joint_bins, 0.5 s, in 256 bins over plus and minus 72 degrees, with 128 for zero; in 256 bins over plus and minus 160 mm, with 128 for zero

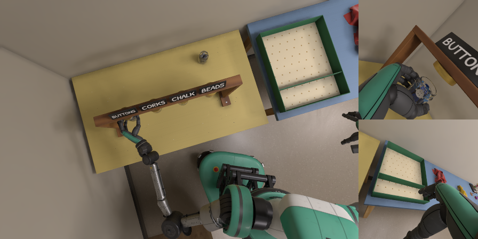R joints 86 63 -42 126 -106 103 -128, 445 -220 352, 0 0 -100, 100 0 0, 96, tips 15 -12 123, 21 106 124, 4 106 125, -13 107 122, -28 104 102. L joints -43 42 60 110 7 -27 141, 377 714 250, 98 13 -17, 13 -99 0, 48, tips 15 -15 125, 21 -78 125, 4 -78 125, -13 -78 121, -28 -74 109. Torso joints 219. Base. Camera 327 463 1247, 7 2 -100, 14 -99 -1

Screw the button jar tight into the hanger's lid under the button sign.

128 128 128 128 128 128 128 255 128 128 128 128 128 128 128 128 128 128 128 128 128 128 128 120 133 139 131 139 122 122 88 128 128 128 128 128 128 128 128 128 128 128 128 128 128 128 128 128 128 128
